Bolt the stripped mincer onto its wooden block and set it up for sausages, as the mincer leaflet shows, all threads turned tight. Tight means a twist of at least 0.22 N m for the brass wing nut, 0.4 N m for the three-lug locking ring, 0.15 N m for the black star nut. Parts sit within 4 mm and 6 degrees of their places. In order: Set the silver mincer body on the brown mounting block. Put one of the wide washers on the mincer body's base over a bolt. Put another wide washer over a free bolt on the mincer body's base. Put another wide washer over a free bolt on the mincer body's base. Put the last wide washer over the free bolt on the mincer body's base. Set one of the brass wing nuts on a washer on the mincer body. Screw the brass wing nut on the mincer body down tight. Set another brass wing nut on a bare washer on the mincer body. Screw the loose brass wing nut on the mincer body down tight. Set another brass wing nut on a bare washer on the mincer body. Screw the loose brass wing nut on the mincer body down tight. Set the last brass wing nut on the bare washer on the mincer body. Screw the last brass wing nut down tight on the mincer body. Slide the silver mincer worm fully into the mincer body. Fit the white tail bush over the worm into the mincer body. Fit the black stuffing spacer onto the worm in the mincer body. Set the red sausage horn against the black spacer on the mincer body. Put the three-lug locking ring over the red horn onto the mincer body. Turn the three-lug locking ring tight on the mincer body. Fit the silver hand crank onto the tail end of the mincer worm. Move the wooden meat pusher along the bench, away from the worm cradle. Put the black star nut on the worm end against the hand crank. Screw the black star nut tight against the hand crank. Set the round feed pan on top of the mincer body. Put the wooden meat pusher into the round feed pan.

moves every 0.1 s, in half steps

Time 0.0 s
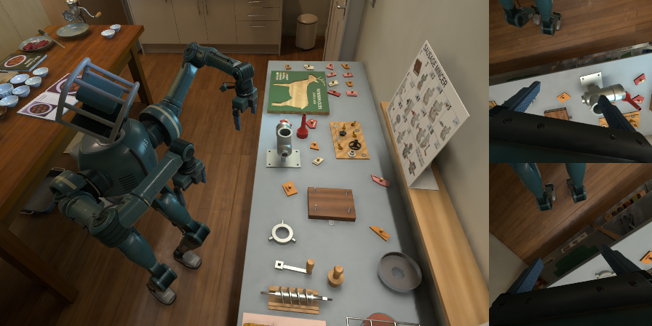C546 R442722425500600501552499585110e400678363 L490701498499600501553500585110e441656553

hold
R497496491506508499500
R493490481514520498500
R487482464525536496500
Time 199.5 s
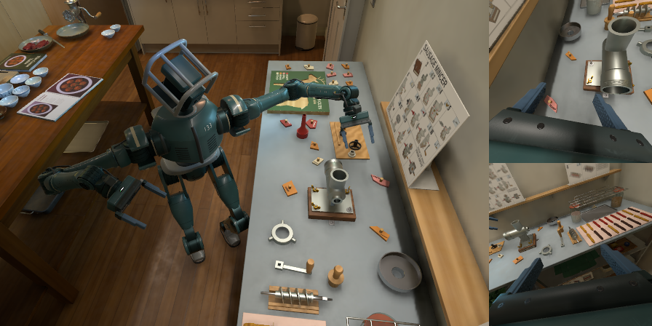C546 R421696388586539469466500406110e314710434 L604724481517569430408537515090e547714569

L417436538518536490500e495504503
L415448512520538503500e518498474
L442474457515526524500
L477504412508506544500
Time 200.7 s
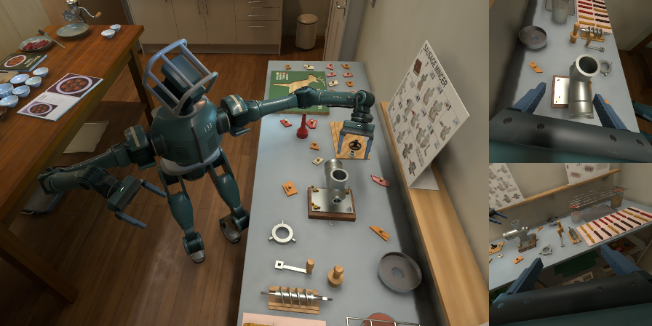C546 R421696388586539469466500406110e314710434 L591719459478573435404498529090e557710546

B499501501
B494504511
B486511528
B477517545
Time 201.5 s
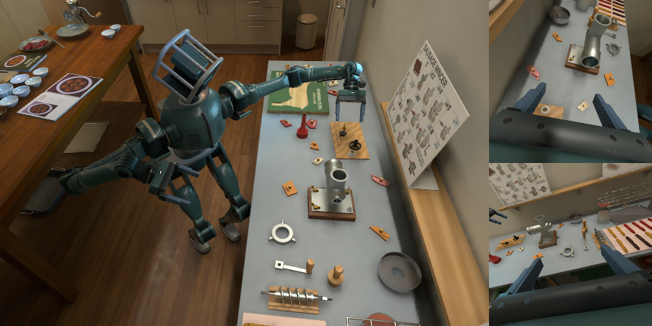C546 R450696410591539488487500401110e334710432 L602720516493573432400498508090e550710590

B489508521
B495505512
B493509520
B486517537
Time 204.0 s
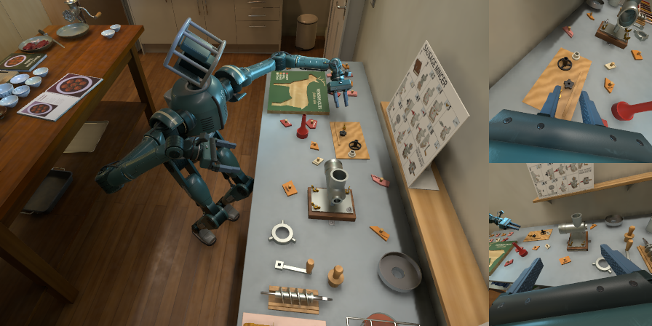C546 R483696442591539512512500401110e366710434 L613749573511565424401499485037e536716641

L530584472492502497500
L528572474492502499500
L521554481494500499500
L514536488496500497500
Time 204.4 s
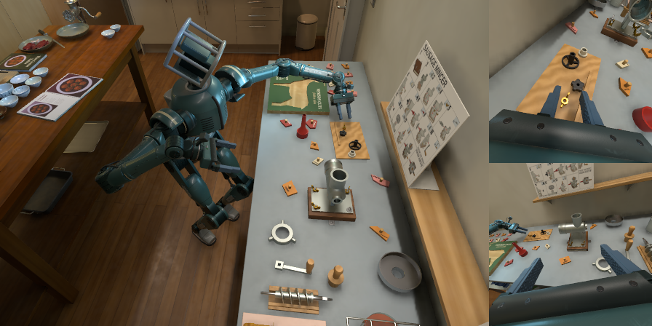C546 R483696442591539512512500401110e366710434 L618763568511561421401500486037e540721633

L507518495
hold
hold
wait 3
L500500498
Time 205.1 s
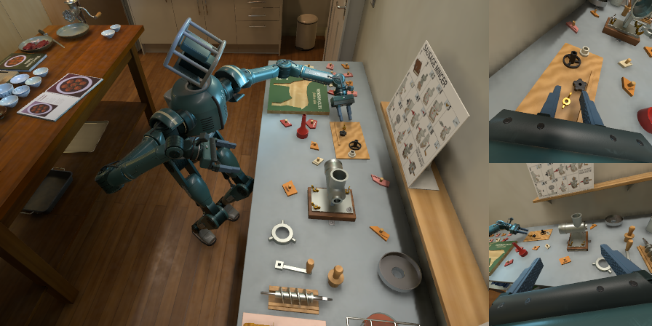C546 R483696442591539512512500401110e366710434 L619764568511560421401500486037e541722632

hold
hold
L500498498
hold
hold
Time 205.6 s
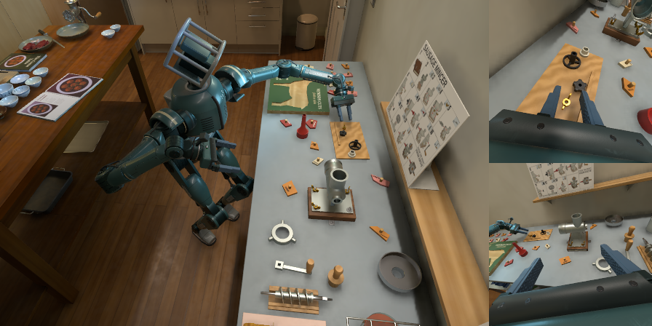C546 R483696442591539512512500401110e366710434 L619764567511560421401500486037e541722632

L500516500
L500530498500498500500
L500542498
L500544498500498500500
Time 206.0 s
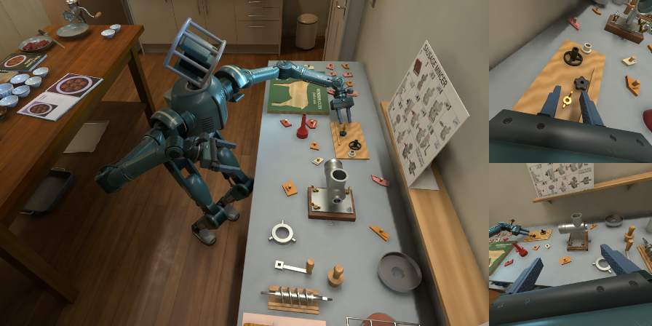C546 R483696442591539512512500401110e366710434 L619770567512560421401500485037e541724631

L502540498
L502530500500498500500
L500516500
L500506500
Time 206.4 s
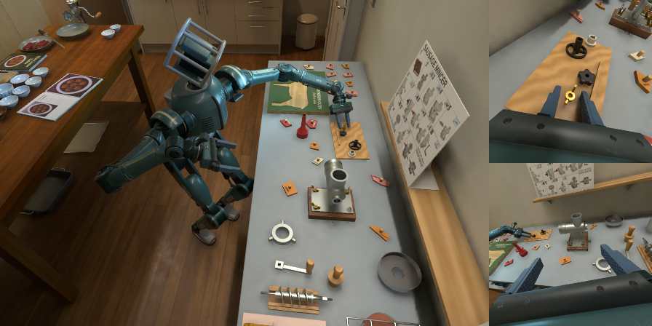C546 R483696442591539512512500401110e366710434 L619776567513560421401500484037e541726630

hold
hold
L500500500500500502473
hold
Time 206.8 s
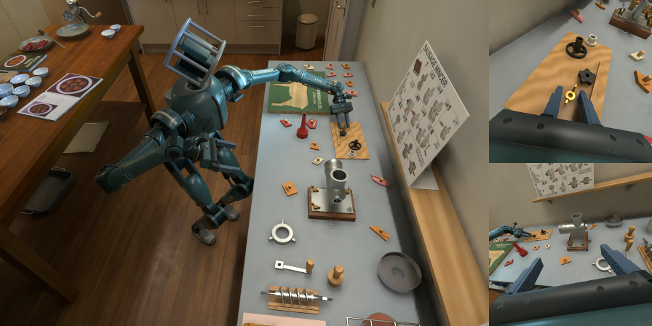C546 R483696442591539512512500401110e366710434 L619776567512560421401499484026e542727630

hold
hold
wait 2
L500500500500500498493
hold
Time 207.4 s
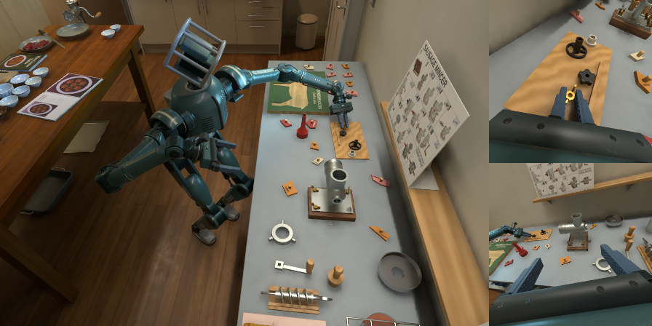C546 R483696442591539512512500401110e366710434 L619776567513560421401500484016e542727630

L500500500500500500500
hold
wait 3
L500478500e501484504
L498452500
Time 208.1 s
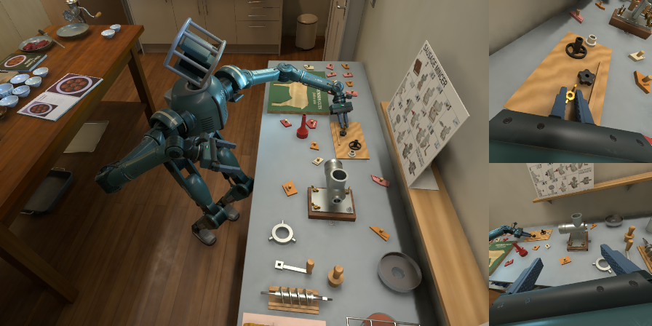C546 R483696442591539512512500401110e366710434 L619775567513560421401500484016e542725630

L496420501
L490398502500502500500
L487384504500506500500
L485386504500506500500
